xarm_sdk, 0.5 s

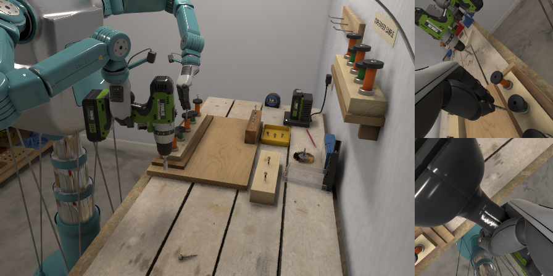R 346 -182 256, -8 73 -68, 7 -67 -74, 0, tips 20 57 110, 21 45 88, 5 37 79. L 408 119 184, 10 -3 -99, -6 100 -3, 0, tips 15 -39 124, 21 -50 125, 4 -49 125. Base. Camera 748 -1034 648, -20 88 -44, 97 24 3
right.set_servo_cartesian([346.1, -182.5, 256.3, -132.5, 0.2, 6.4])
right.set_gripper_position(0)
right.move_thumb(20.1, 57.4, 110.1)
right.move_index(21.0, 44.5, 88.1)
right.move_middle(5.2, 37.0, 78.9)
left.set_servo_cartesian([408.2, 119.4, 184.3, -178.1, 5.9, -176.5])
left.set_gripper_position(0)
left.move_thumb(15.2, -39.0, 124.2)
left.move_index(20.7, -50.1, 125.4)
left.move_middle(3.6, -49.3, 125.3)
base.move(0.0, 0.0, 0.0)

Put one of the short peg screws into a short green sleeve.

right.set_servo_cartesian([345.6, -183.6, 260.7, -133.7, -0.8, 6.4])
right.move_thumb(29.5, 85.9, 84.6)
right.move_index(19.9, 35.3, 78.0)
right.move_middle(5.7, 34.9, 68.7)
left.set_servo_cartesian([386.5, 108.6, 186.1, -177.8, 5.7, -179.7])
left.move_thumb(15.3, -39.9, 124.5)
left.move_index(20.6, -49.4, 125.2)
left.move_middle(3.7, -49.2, 124.9)
base.move(0.0, 0.1, 0.0)
